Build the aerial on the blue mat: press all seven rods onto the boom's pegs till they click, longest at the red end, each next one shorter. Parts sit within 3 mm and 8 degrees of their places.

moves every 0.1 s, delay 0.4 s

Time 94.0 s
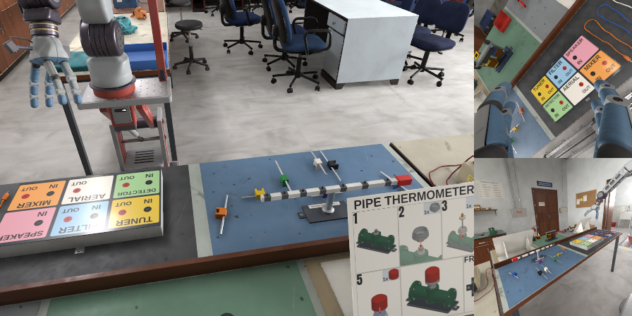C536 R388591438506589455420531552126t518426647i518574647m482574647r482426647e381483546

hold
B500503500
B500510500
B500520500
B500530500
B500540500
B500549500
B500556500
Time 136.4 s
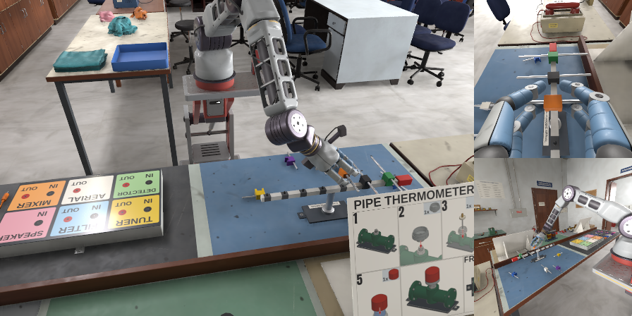C536 R577643430575564514518500402020t518482647i518518647m482520647r482480647e508538489

hold
Rm500487496
R500500500r500513496
R501503500501499499500
R501507500501499498500m500486496
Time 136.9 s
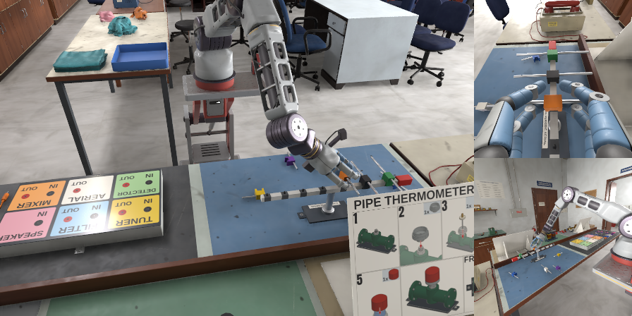C536 R578645430576564513517500402020t518482647i518518647m482520647r482481647e509540488

R501510500501499498500
R500509500m500486495r500514495
R500509500m500486495
R500507500t500498500i500502500m500487495r500512495
R500506500t500495500i500505500m500491496r500509496
R500505500t500492500i500509500m500496496r500504496
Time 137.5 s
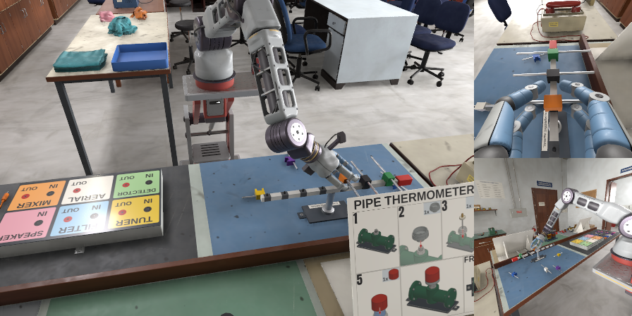C536 R578647431577562515519501402020t518482647i518518647m482520647r482480647e509542486

Rt500491500i500510500m500500497r500500497
Ri500507500m500501497r500499497
Rm500502499r500498499
Rm500503500r500497500
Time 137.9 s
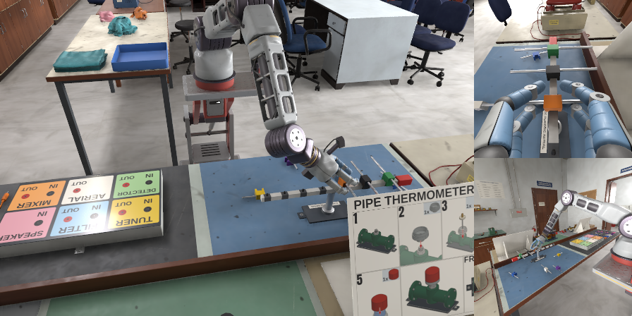C536 R578651430577562515519501402023t518480647i518519647m482520647r482480647e509545485

Rm500505501r500495501
Rm500506502r500494502
Rm500505502r500495502
R497498499
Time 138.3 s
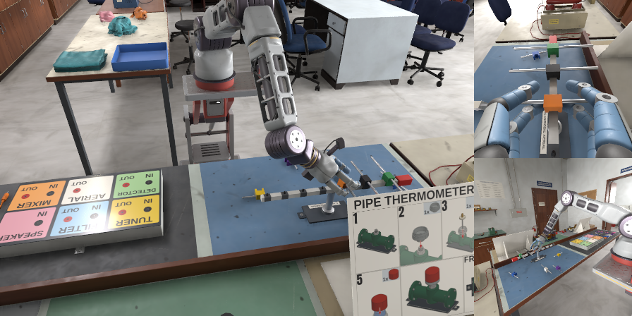C536 R578651430577562515519501402041t518471647i518529647m482522644r482479644e509545485

R491493498r500498501
R489488498
R493485498
R501485500m500501500
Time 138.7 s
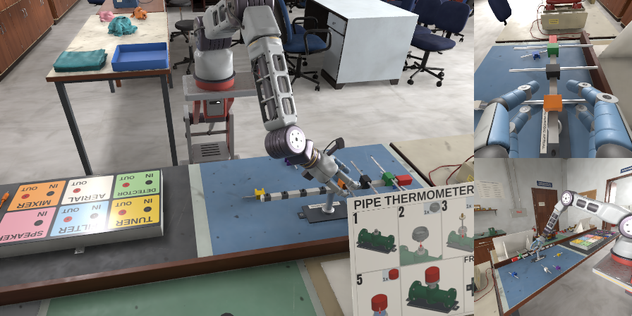C536 R578651430577562515519501402042t518471647i518529647m482527646r482473646e509545485

R508487502
R511493502
R508500501
R504507501
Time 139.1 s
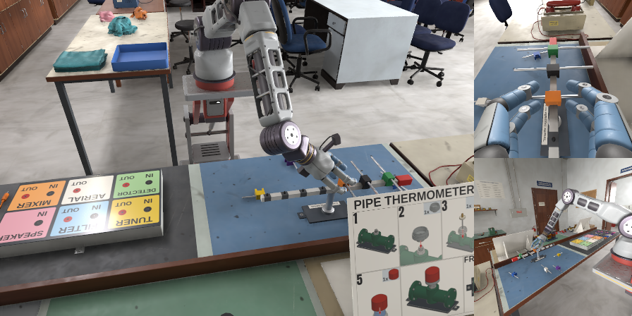C536 R575647430577562515519501402042t518471647i518529647m482528646r482471647e507542486

R501510501
R500510500
R500512500
R499512501m500501501
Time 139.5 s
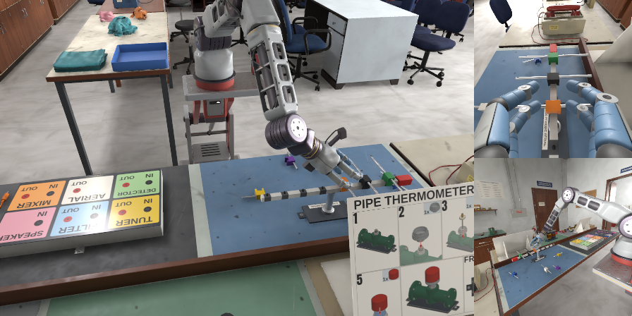C536 R578644430577562515519501402042t518471647i518529647m482529646r482471647e508540487

R499512501
Rm500502502r500502500
Rm500503502
Rr500503501
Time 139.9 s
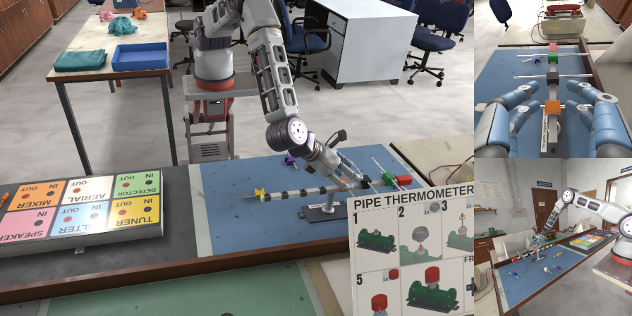C536 R578645430577562515519500402042t518471647i518529647m482527645r482470646e509542487

R499508502
R499499502m500504503r500504501
R497492506m500504502
R493487513r500502500
R487490527500500501500m500500499r500499499
R480501544m500498499
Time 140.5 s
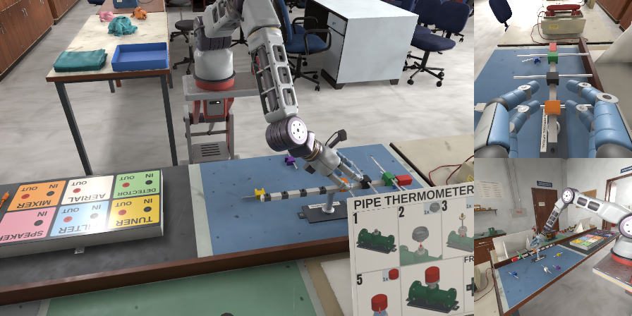C536 R578645430577562515519500402042t518471647i518529647m482528646r482470647e509541487

R477511557500501502500
R478520561500501502500r500499500
R482528562499500502500
R485533561500499502500
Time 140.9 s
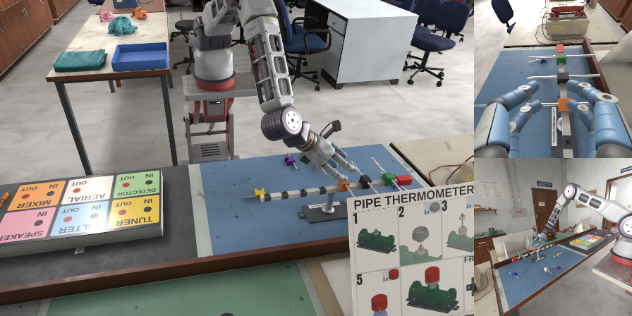C536 R574642438576563515519501402042t518471647i518529647m482531647r482472647e507535490

R489534557500499502500
R494535549500500502500
R499530536500500502500
R503521521
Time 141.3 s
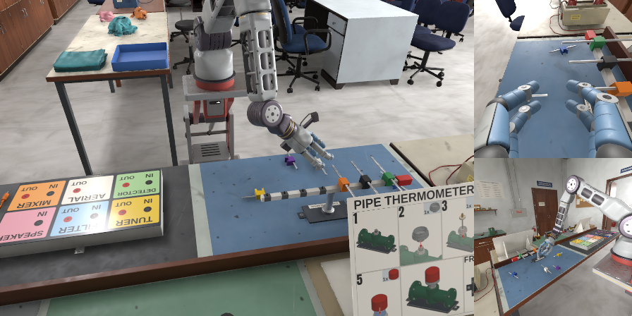C536 R566651464575565513517500401042t518471647i518529647m482529647r482471646e506526496

R505511509
R504505503
R502502501
R501501500
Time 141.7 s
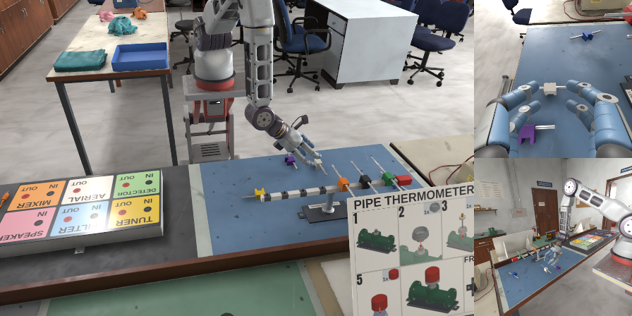C536 R564664482574567513517500401042t518471647i518529647m482529647r482471646e510530495

hold
hold
hold
R508506500
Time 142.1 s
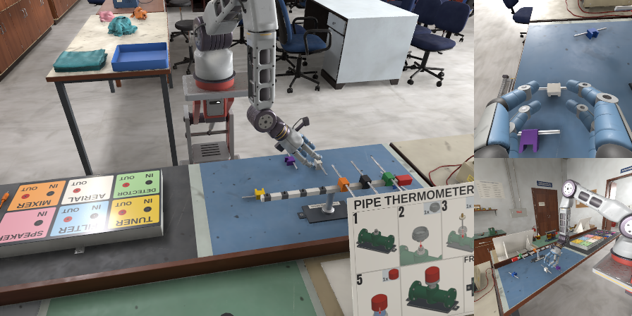C536 R566667483573567513517500401042t518471647i518529647m482529647r482471646e512532494

R516512501
R518515502
R515513502t500502500i500498500m500498500r500501500
R512511502499500499500t500505500i500495500m500494500r500505500
R508508502t500509500i500491500m500491500r500508500
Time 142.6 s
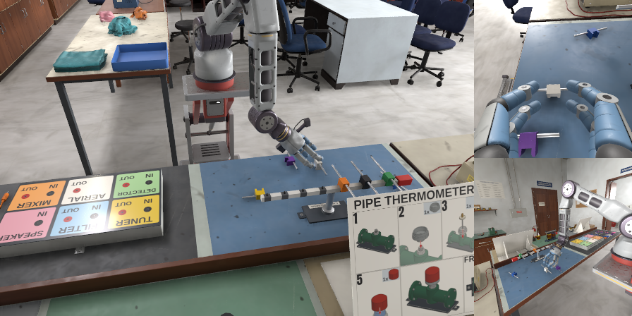C536 R568668483573567513517500402042t518471647i518529647m482529647r482471646e513533494

R504504501t500505500i500495500m500494500r500506500
R502502500t500505500i500495500m500494500r500505500
Rt500501500i500499500m500499500r500502500
Rt500505498i500493498m500493497r500506498
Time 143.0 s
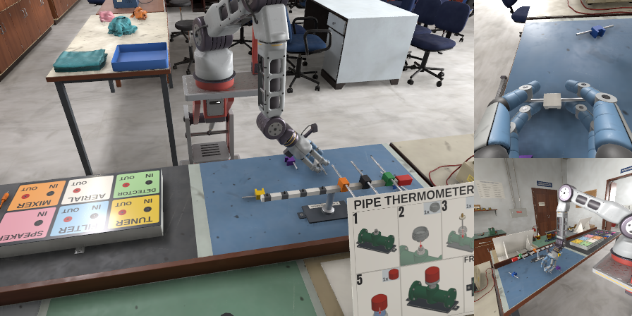C536 R574674484574566513518499402036t518474647i518526647m482526647r482474646e519538493

Rt500510496i500485495m500484494r500515495
Rt500515494i500478491m500476490r500523491
Rt500513495i500481492m500476490r500524490
R500499500t500507497i500489495m500477490
R500495499t500490505i500514506m500500501r500502501
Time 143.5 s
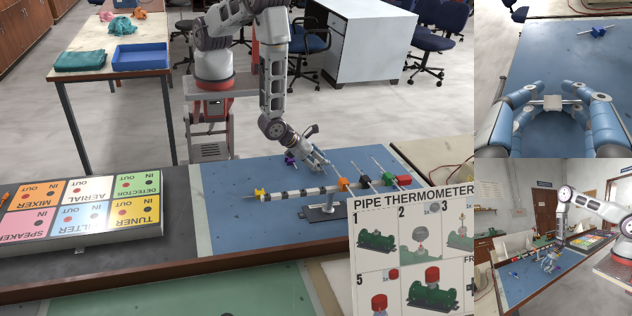C536 R575674484574566513517499402024t518480646i518520646m482520647r482479646e521539493

R499488497r500503501
R496478489
R492469478m500498500r500505500
R485464463m500497500r500505499
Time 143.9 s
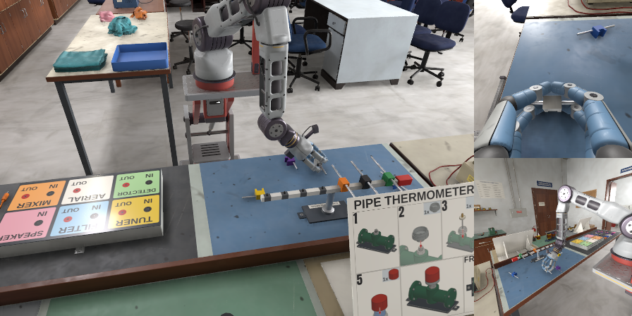C536 R575674484574566513517499402000t518492642i518504640m482518646r482480646e521539493

R480464451m500496500r500505499
R478466444m500495499r500505498
R480469440m500494498r500505498
R484473437m500494498
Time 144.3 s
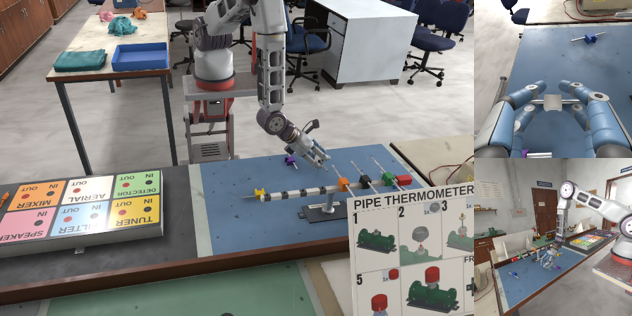C536 R573666480574566513517499402019t518482647i518517646m482521647r482480648e516533495

R490478437500501501500m500493498r500506498
R497485441m500493498
R502490448m500493497
R504497464m500492497r500507498
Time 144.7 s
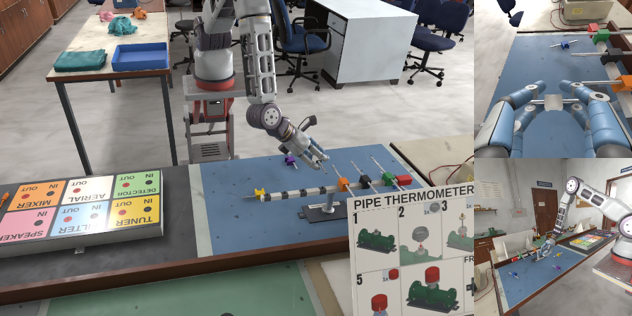C536 R564651457574566513518500402019t518482647i518518646m482521648r482480647e504527495

R503501480
R502503492m500492497r500508497
hold
Rm500491497
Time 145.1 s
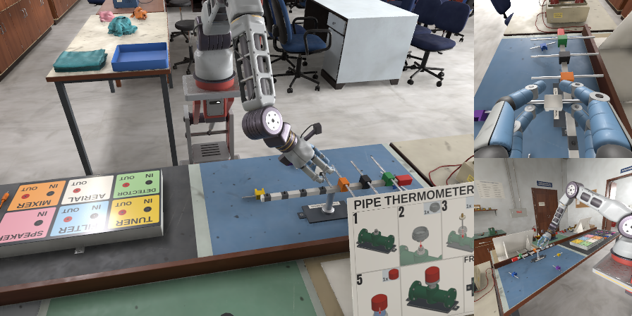C536 R562644433573567513517500402019t518482647i518518646m482520648r482480647e500533489

R500500500
Rm500490497r500509497
hold
R500501500500500499500
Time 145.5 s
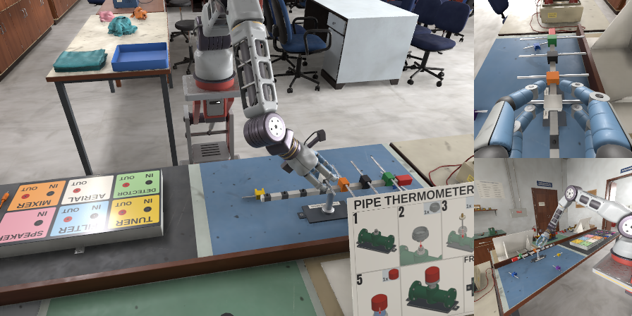C536 R562645428573567513517500401020t518482647i518518646m482520647r482480647e501537487

R500504500501499497500m500489497r500510497
R500508500502499496500
R501510500501499497500
R501510501m500488497
R500509500m500488496r500511496
R500508500t500498499i500502500m500490496r500509496
